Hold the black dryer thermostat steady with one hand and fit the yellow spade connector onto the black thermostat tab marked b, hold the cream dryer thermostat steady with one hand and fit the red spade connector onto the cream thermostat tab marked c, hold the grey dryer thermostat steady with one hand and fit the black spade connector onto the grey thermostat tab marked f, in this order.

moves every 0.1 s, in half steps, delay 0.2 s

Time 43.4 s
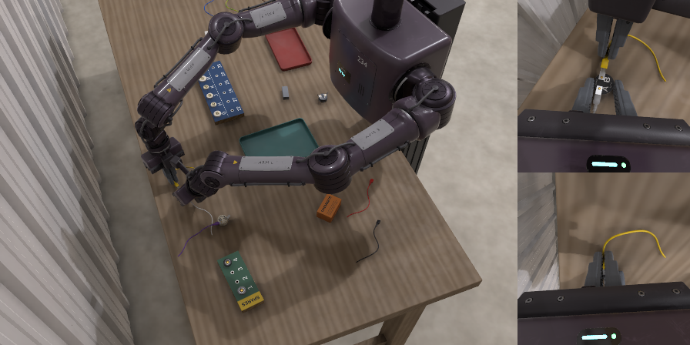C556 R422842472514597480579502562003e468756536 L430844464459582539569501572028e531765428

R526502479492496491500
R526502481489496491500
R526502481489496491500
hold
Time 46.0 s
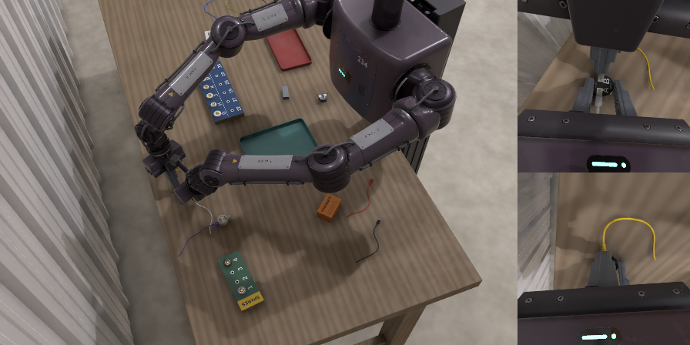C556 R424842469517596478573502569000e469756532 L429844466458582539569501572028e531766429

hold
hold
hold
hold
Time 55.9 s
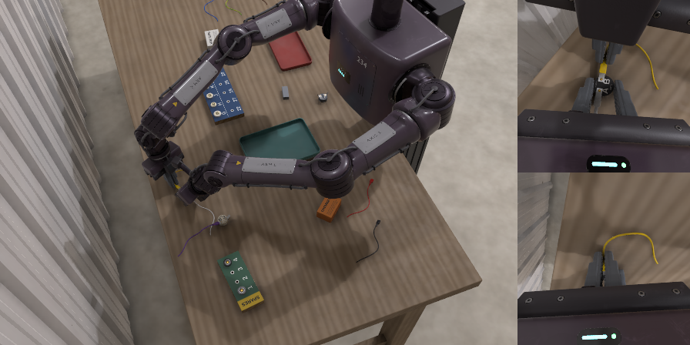C556 R422843470514598487569500572004e473757525 L430844464455582535561500579028e533766425

hold
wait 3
R505496506 L506498500
R504486507 L512486495
R502472509 L517472489
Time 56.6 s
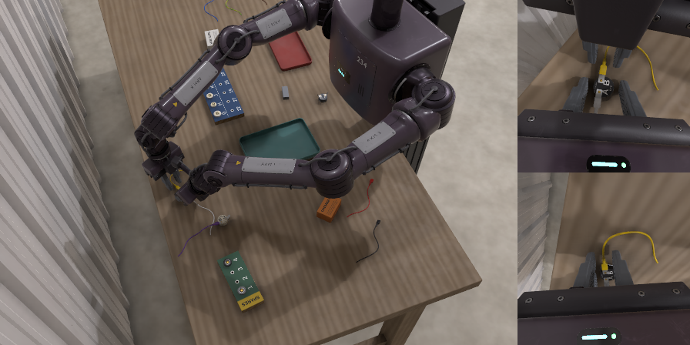C556 R422843470514598487569500573024e473757525 L430844464455582535561500579044e533766426

R500454511 L526456484
R497442514 L534442477
R493434520 L538434471
R491430522e504466499 L540430469
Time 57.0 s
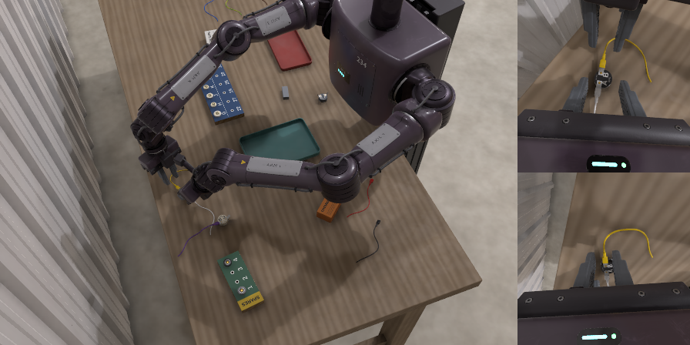C556 R421836471514598487569500573024e472753526 L434837461455582535561500579044e536764421

R488436522e506464500 L537436472
R489448521e504476496 L531446480
R497470514e506492492 L517468489
Re502506490
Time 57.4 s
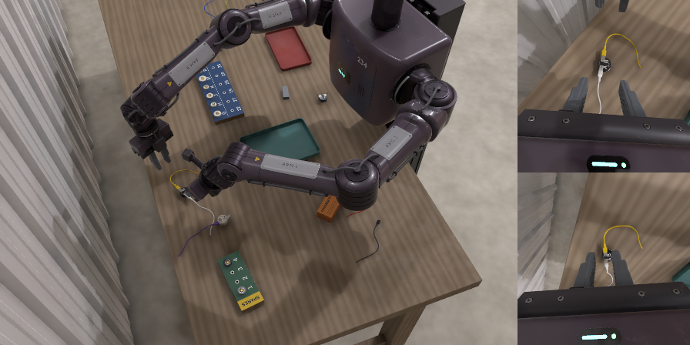C556 R417821475514598487569500573024e472745527 L441823455455582535561500579044e544756411

hold
L501500501
hold
B500501500
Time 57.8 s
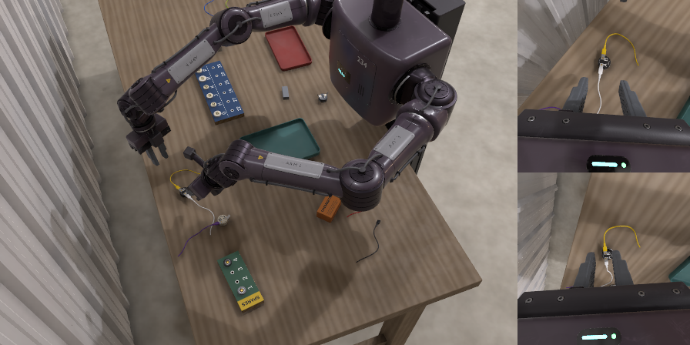C556 R416819475514598487569500573024e473743527 L442821454455582535561500579044e546754410

B496506502
B490516504
B483527506
B477537509
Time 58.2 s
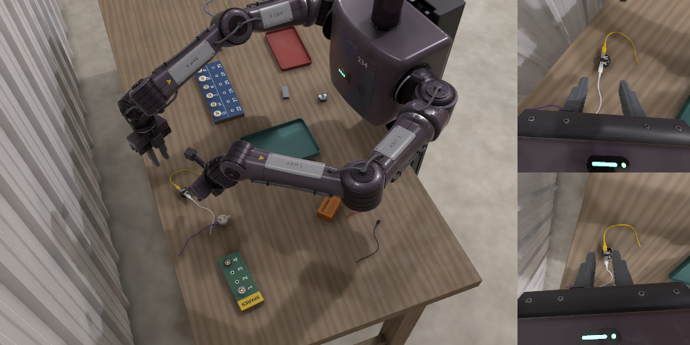C556 R417820474515598487568499573024e474743526 L444821453455583535561500579044e548754409

B471545512
R514498503 B468549513
B467551512
B468550512
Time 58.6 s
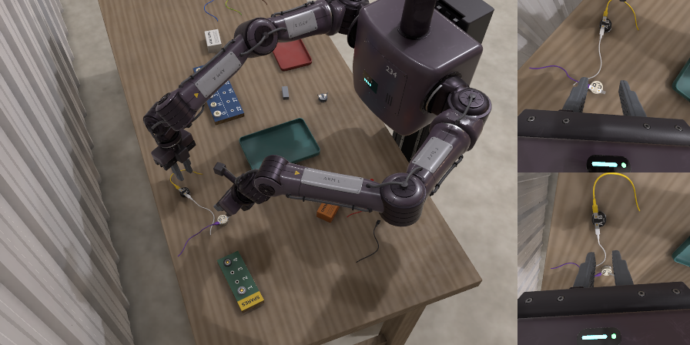C556 R439819459515598487566500575024e490742515 L466820439454582533559500581044e568754400

R501502507 B470547512
B473542511
R501500504 B478534509
B484525506
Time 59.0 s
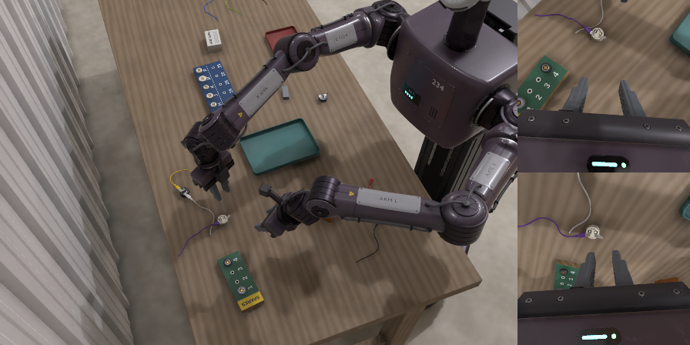C556 R465819443515598488563500577024e514743501 L492820423453582532556500583044e595754388

B492513503
hold
hold
hold
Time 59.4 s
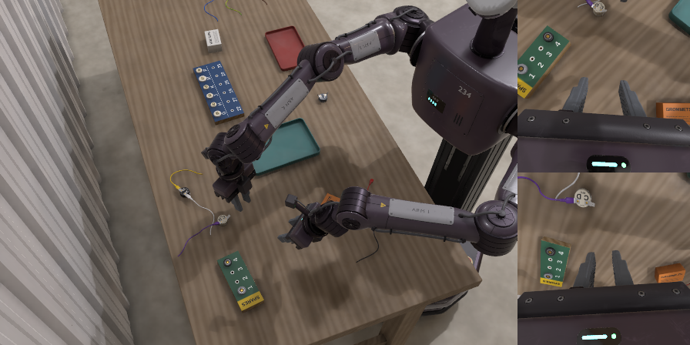C556 R476819436515598488562500578024e527743493 L504820417452582531554500584044e610755383

hold
hold
hold
hold
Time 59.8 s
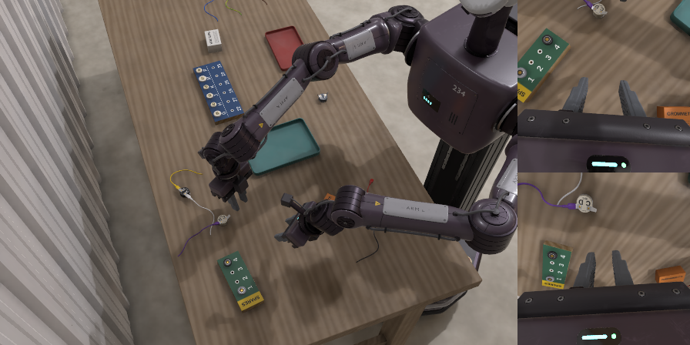C556 R474819437516598488562500578024e527743493 L502821418452582531554500584044e610755382

hold
hold
hold
hold
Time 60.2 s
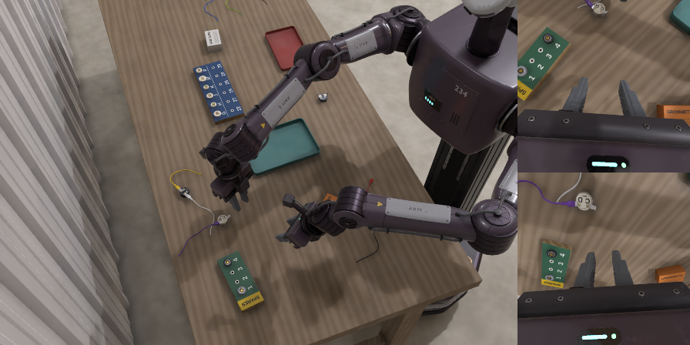C556 R475819437515598488562500578024e527743493 L503821417452582531554500584044e610754382

Re499498501
Re500490506
R508498509504504499500 L506498497
R518500511510514496500 L512496486
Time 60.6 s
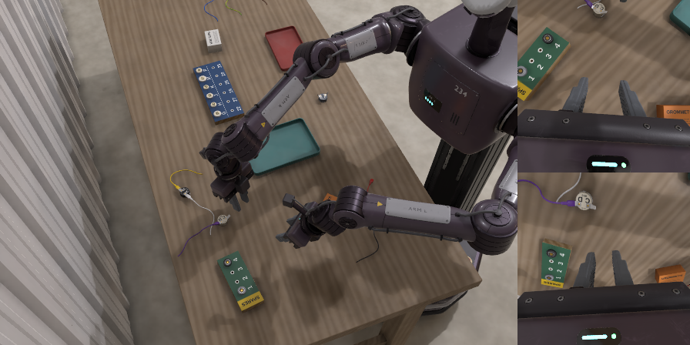C556 R475819437515598488562500578024e526742494 L503821417452582531554500584044e610754382

R535500514519524494500e523532454 L519494477
R559500520526532493500e526518460 L525494469
R577498525531536493500e515480486 L529494463
R586498538536538494500e508458506 L533494462
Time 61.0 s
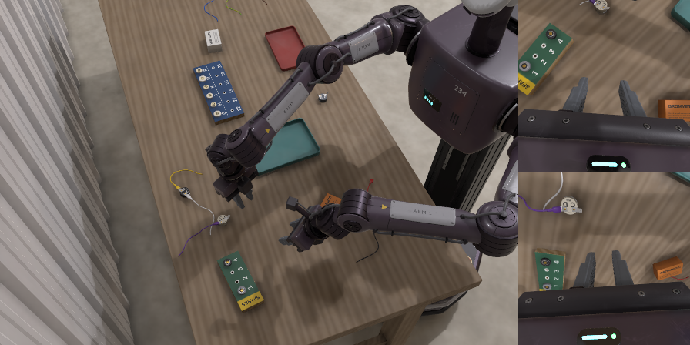C556 R479819439518598497572489569024e529743490 L505820414452582531554500584044e612754381

R594500544534538496500e505458512 L534494460
R601500543534536499500e507462510 L536492459
R603502541535534500500e514464506 L534492458
R604502540534534501500e517468498 L533494456
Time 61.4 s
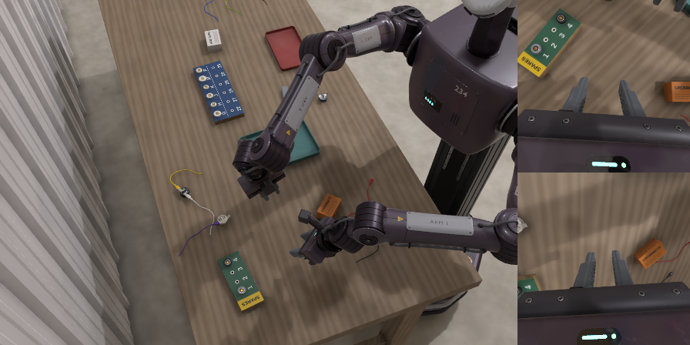C556 R498819445523596515587473541024e530734492 L512819404452582531554500584044e620754377

R604502540532534503500e519472494 L533494456
R603502539532532503500e520478490 L533492456
R603502539532530506500e523480484 L534494458
R602504537532528509500e523484481 L534494458
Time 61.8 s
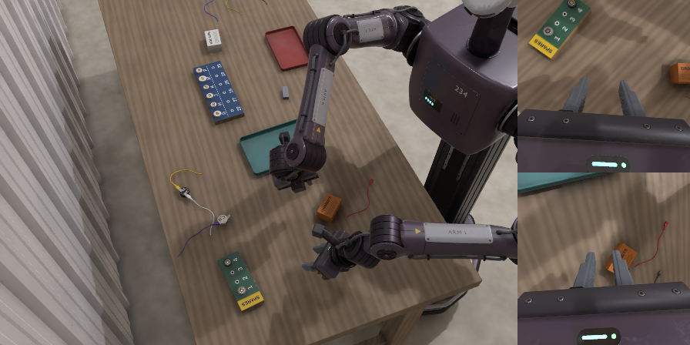C556 R521820454527590533594469510024e532725495 L520818394452582531554500584044e627753373

R602506537532528509500e522492480 L534492458
R599508537532528509500e519500477 L533492459
R599512537534528510500e517510474 L530492459
R597518538533526513500e513522469 L529494460
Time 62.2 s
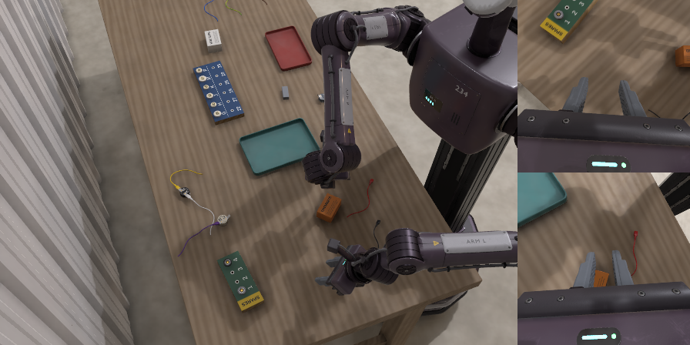C556 R543821461530582549595476482024e536721493 L527816384452582531554500584044e635752371

R595526535532524514500e513528467 L528494466
R579540530529522514500 L525494471
R561550525521516511500 L521494475
R536550516510508505500 L515496481
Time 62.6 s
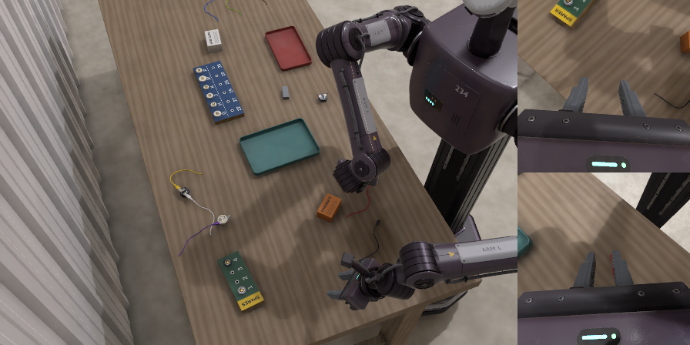C556 R564826469532571562591494460024e539724488 L533815375452582531554500584044e640751370

R514540506 L509496489
R503520503 L506498497
R501504504
L503498503
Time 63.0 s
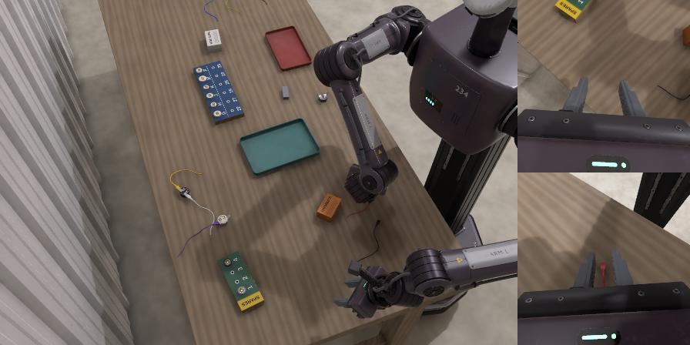C556 R570836471533568566589500455024e538735483 L536815371452582531554500584044e643750369

hold
hold
hold
R497500503 L498498504
R496500501
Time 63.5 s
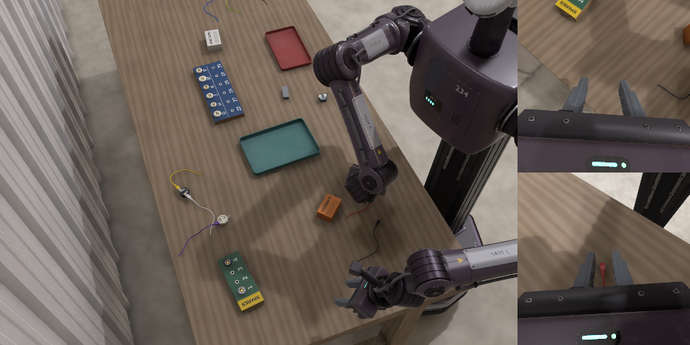C556 R571836471533568565589500455024e537736483 L537815371452582531554500584044e643750369

hold
hold
R501512507
R500526511 L501498504
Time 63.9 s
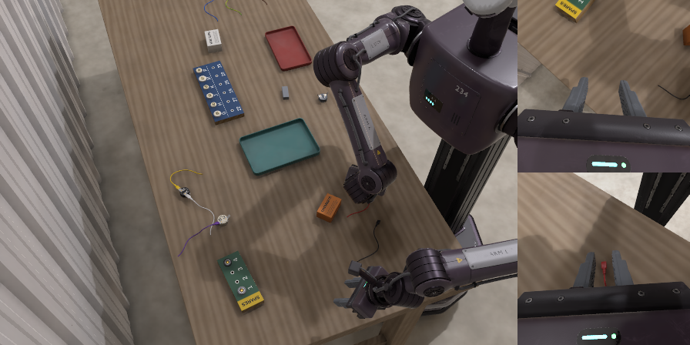C556 R570836471533568565589500455024e538736483 L536815371452582531554500584044e643750369

R500530508
R500528506
R501524504
R501516504
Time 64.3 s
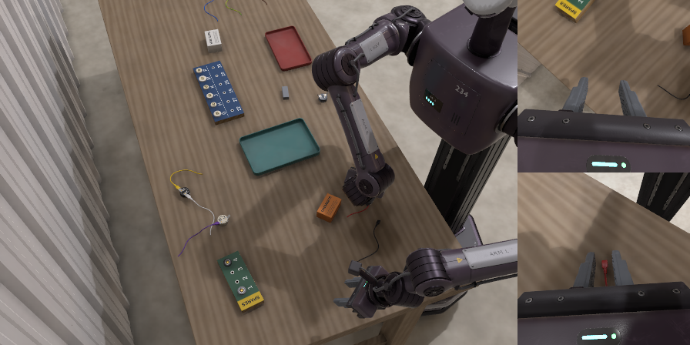C556 R570841472533568565589500455024e537739482 L536815371452582531554500584044e643750369

hold
R500502503
hold
hold
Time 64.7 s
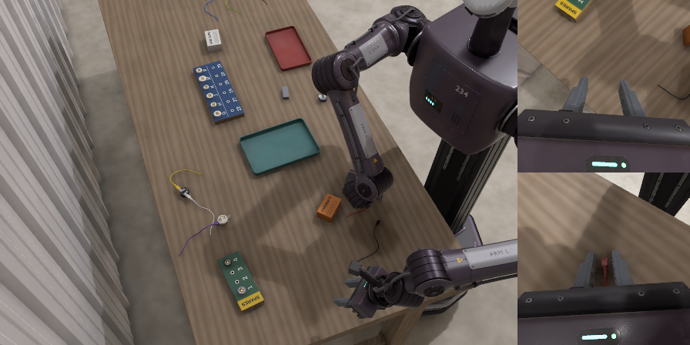C556 R570844472533568565589500455024e537742482 L536815371452582531554500584044e643750369

R501498501500502500476
hold
hold
hold
hold
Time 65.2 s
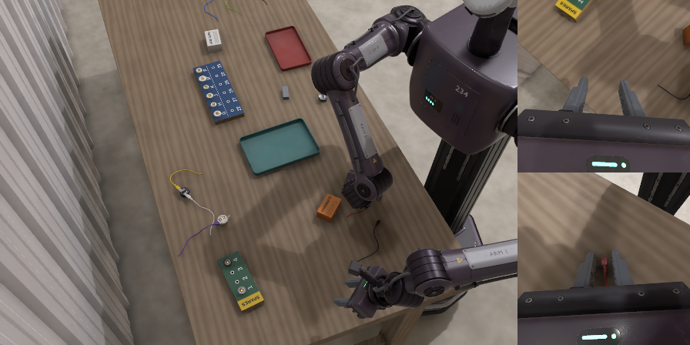C556 R570844472534568565589500454024e537742482 L536815371452582531554500584044e643750369

hold
hold
hold
R501470501e508472500
R500440497497496500500e510450508
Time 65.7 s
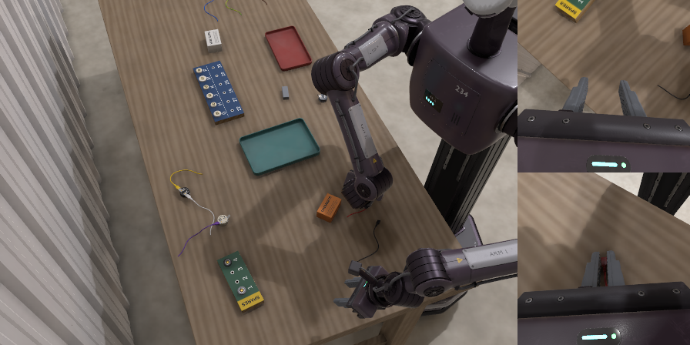C556 R570844472534568565589500454009e537742482 L536815371452582531554500584044e643750369

R498430489485484492500e506438519
R498434483475474482500
R497444479470468479500
R497456476468464480500
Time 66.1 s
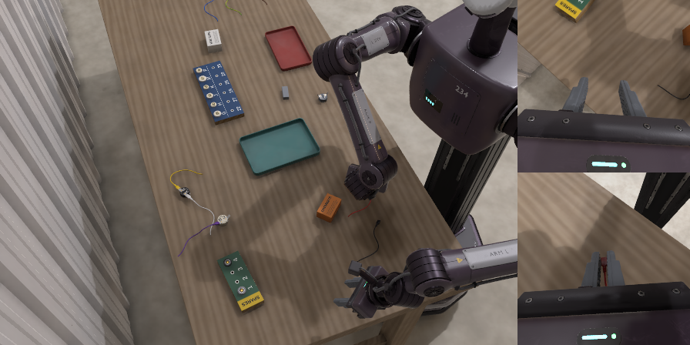C556 R569832470531572562592493462009e537733485 L536815371452582531554500584044e643751369

R495464474468462480500
R494470473470462482500
R494474473470462484500
R496476471471462486500
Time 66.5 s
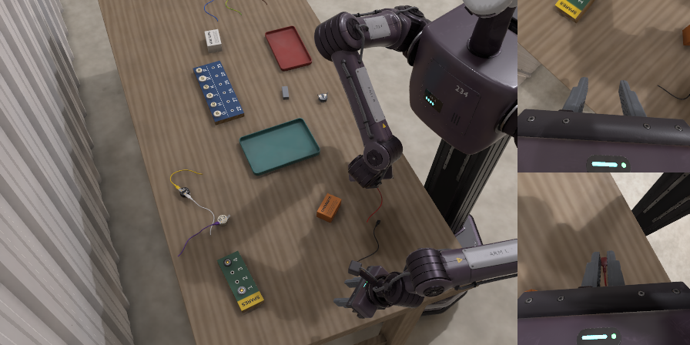C556 R568823464527581552596472493009e538721491 L536815371452582531554500584044e643751369

R496478471471460486500
R494478470471458489500e516468512
R494480467472458490500e519470509
R496482466472458490500e517478506
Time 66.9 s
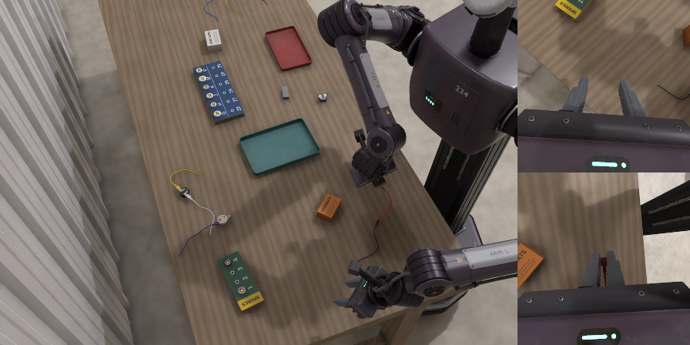C556 R567818457523589540589464529009e540715495 L536815371452582531554500584044e643751369

R494484464472458493500
R492486461473456495500
R493488457475454496500
R492490453476456498500
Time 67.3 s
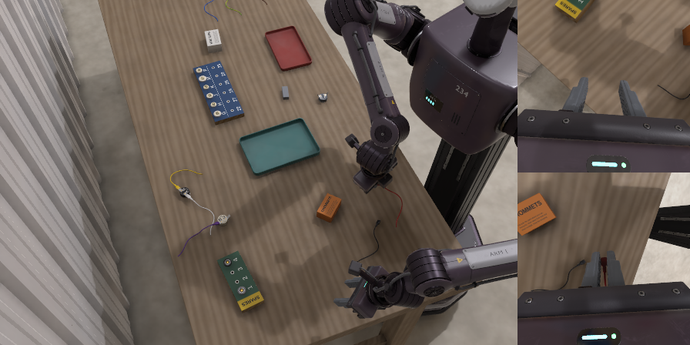C556 R565814448517595528571469563009e543708498 L536815371452582531554500584044e643750369

R492492450477460499500
R491494451482466501500
R496496471490480501500
R499498493
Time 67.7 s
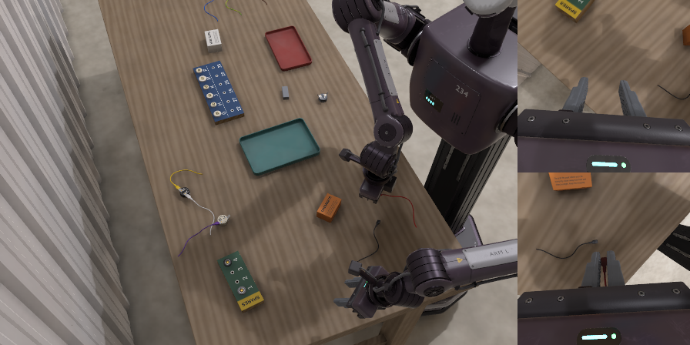C556 R564812437512598516545481587009e547706497 L536815371452582531554500584044e643750369

R500500503497500500500
hold
R501498504
hold
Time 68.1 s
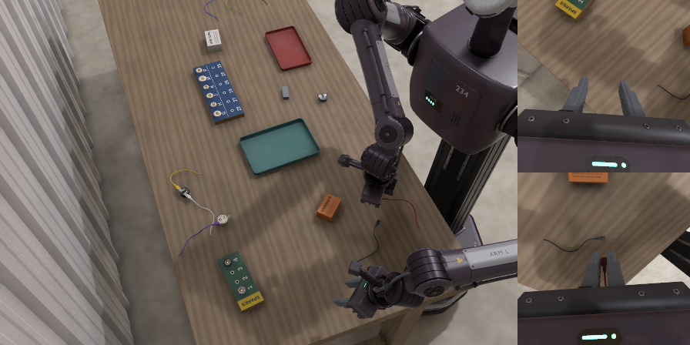C556 R563812434510599513540484590009e548706496 L536815371452582531554500584044e643750369

hold
hold
B502500495
B507498484
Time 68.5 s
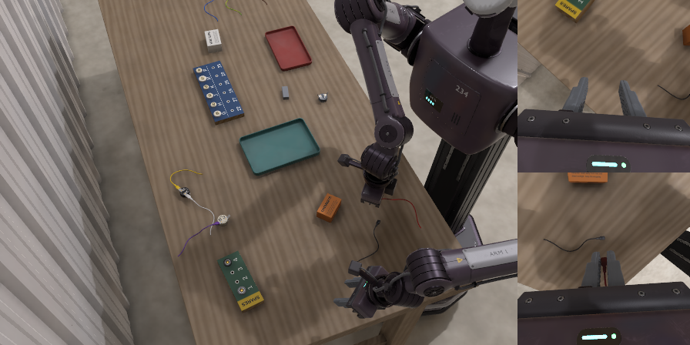C556 R563812434511599513540484590009e548706496 L536815371452582531554500584044e643750369

B513497470
B518495457
B522494446
B526493438
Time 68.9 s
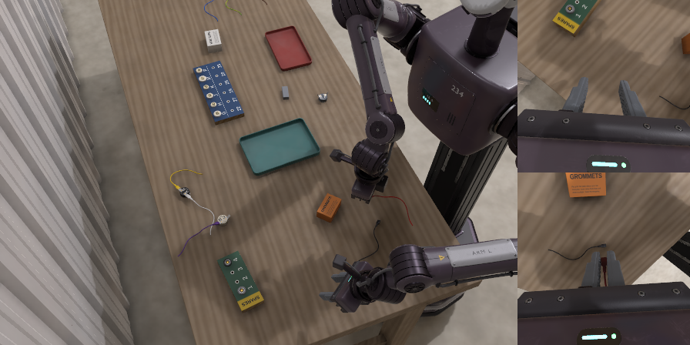C556 R556812438511599512546484587009e545706499 L525814376454582534560500580044e634750368

B528492432
B529491429
B530491427
B529491429
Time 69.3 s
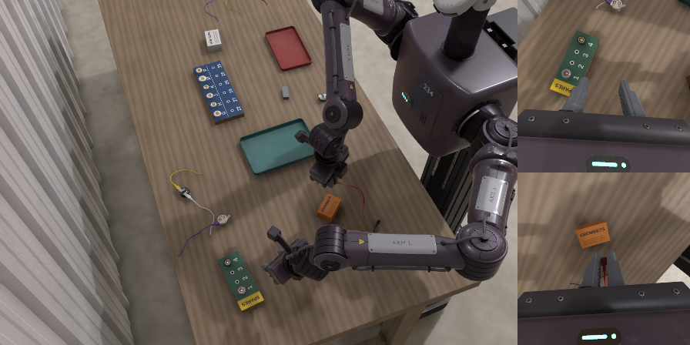C556 R533812450514599510562484576009e536706512 L491815397462582543574500567044e598750367

B528492433
B525493440
B521494449
B516495461
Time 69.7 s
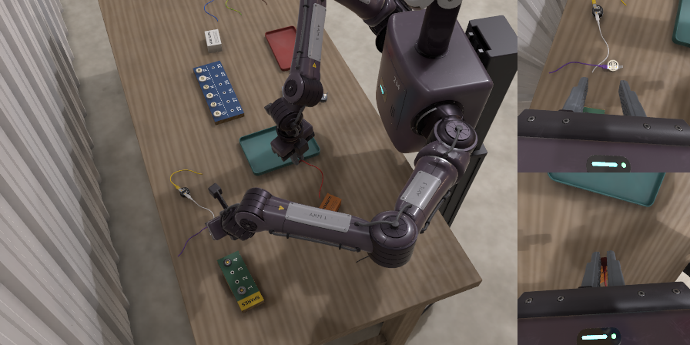C556 R512812470516599507577484561009e528706529 L459815426472582549587500549044e558750374

B511497473
B505499486
hold
hold
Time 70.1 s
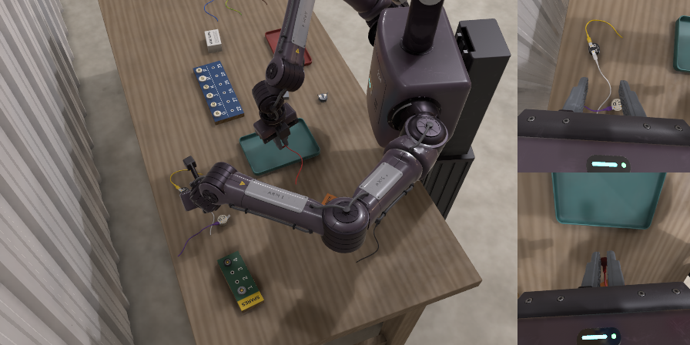C556 R503812481516599505583484553009e525705540 L446815444478582552592500540044e535750382

hold
hold
hold
hold
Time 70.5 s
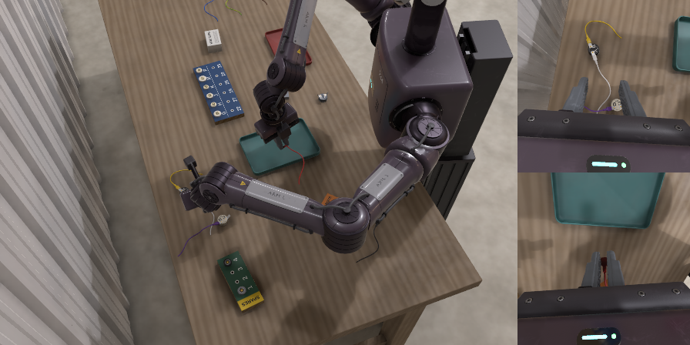C556 R504812481516599505584484553009e526705540 L447815443477582552592500540044e534750383

hold
hold
R500498500496490504500 L504498502499490490500
R496500498491478508500 L506500500500480479500
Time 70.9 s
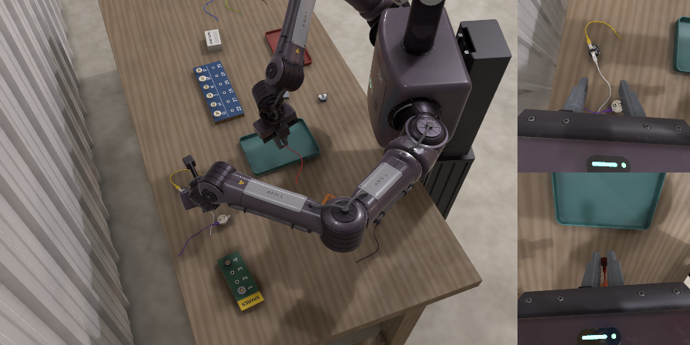C556 R504812481516599505584484552009e525706541 L446815444478582552592500540044e534750383

R492502494490468509500 L508500503501474472500
R488500487490464512500 L510502502500470467500
R484500482489462515500 L510502499497468467500
R484502479488460516500 L513502499496466466500
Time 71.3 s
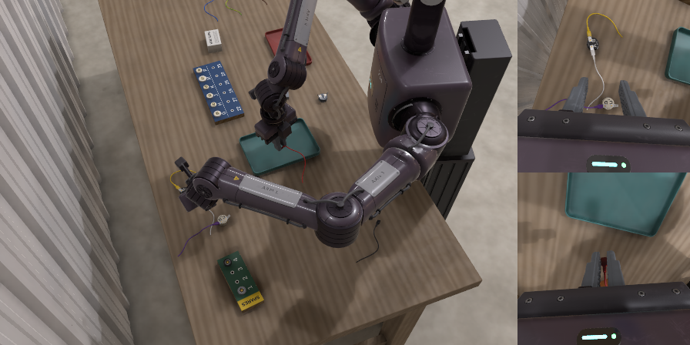C556 R502813479510600501573492568009e526704541 L447815443484585550583485554044e531750385

R484502479489460515500 L514502501496464466500
R480500478491460517500e511494482 L514502501494464467500e474480534
R477500475492460518500e512494478 L514502498492466467500e477468537
R480502475492460518500e507500480 L514500498491466470500e477470540
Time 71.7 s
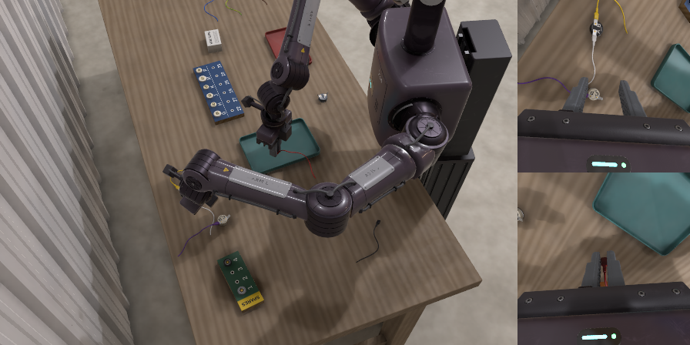C556 R498813474499600495549505587009e528703540 L449816443494589545559467574044e526749391

R478502476495460518500e493510490 L514504498490464471500e478476539
R477502475496460520500e486514491 L514504498489462470500e478476542
R476504473496462520500e483516491 L516504499487462471500e477478546
R476504473498462521500e485518489 L516506499487464471500e478482547
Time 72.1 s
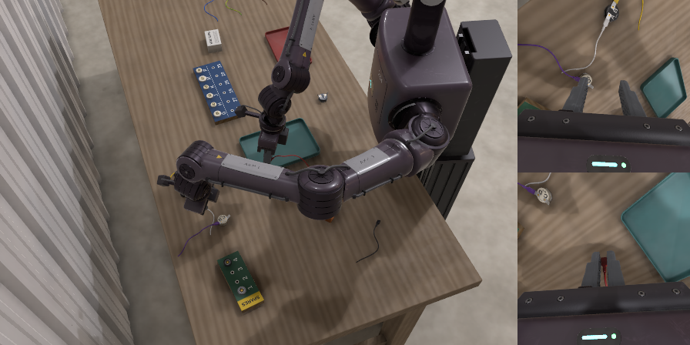C556 R492814468488599488518514597009e530702536 L452817442505592538528462588044e523742398

R477504472499462523500e483520491 L517508498486464472500e478486550
R477506472499462523500e479526495 L517508498484464474500e479490551
R476506473502462523500e475530496 L516510499483462475500e479492554
R477508475503462524500e476530495 L516514499481462474500e479498557
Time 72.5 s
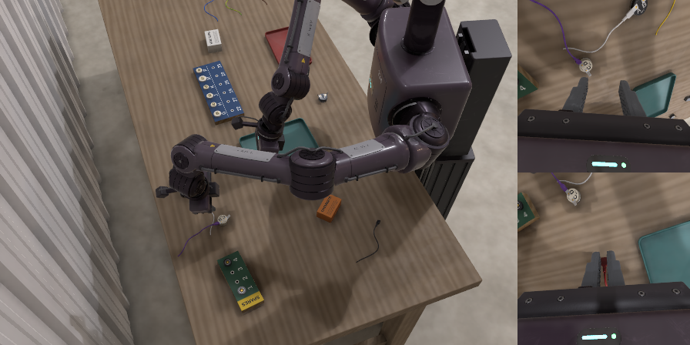C556 R486815462477595482486515598009e527705534 L455819441516594531493469595044e519738406

R479512474503462524500e481526488 L516518499480464475500e478506558
R477518475503464524500e481530488 L514524498480464478500e478516556
R480524478505468523500e478536488 L514540498481468479500e479530551
R485532481505472520500e476540489 L514552498485474484500
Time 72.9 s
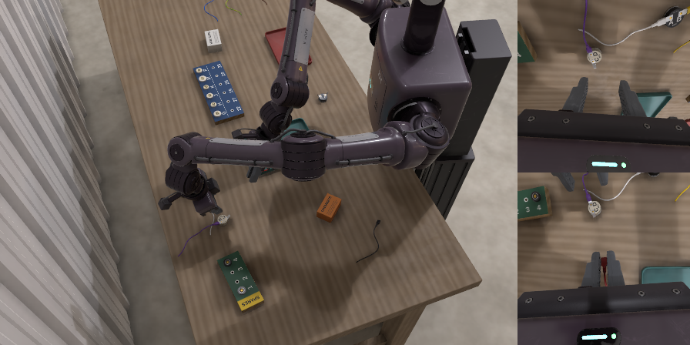C556 R481818455466591475456508589009e523711533 L457823440526594524461487591044e515736416

R491536487502484511500e473544495 L511552500491484490500
R497536497e473546500 L507546502
R501520501e483530502 L506526503
R503504503
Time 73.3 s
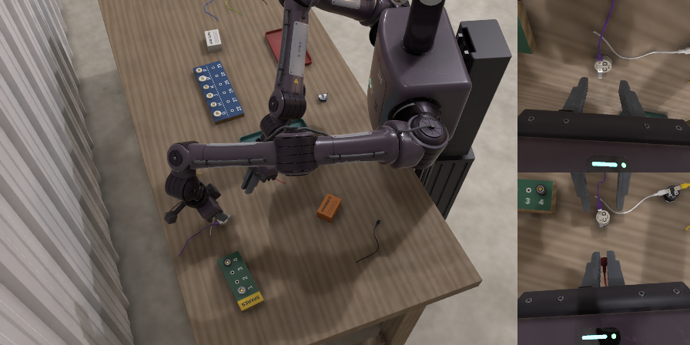C556 R477826451460587472441500581009e518719531 L459834440532592520446500584044e511743424

L507498502
R504498502
hold
hold
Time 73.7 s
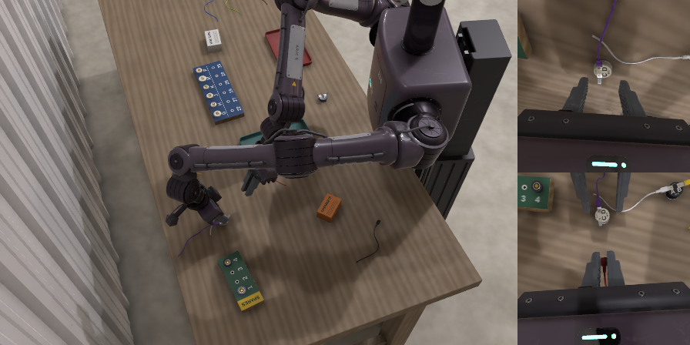C556 R477827452460587472442500581009e516722531 L459836440532593520446500584044e511745424

hold
L507498502
hold
hold
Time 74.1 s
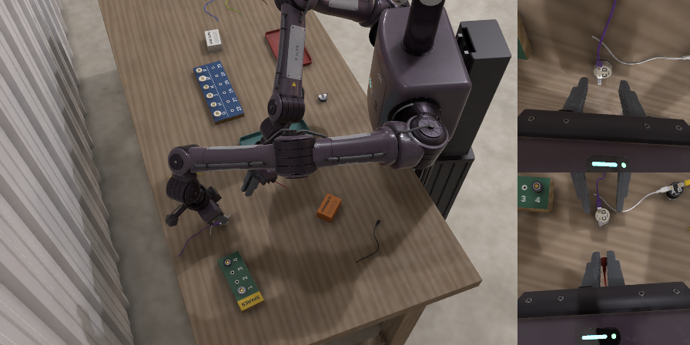C556 R477827451460587472442500581009e516722531 L459836440532593520446500584044e511745424

hold
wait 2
L506512500
L506526500
L506532500
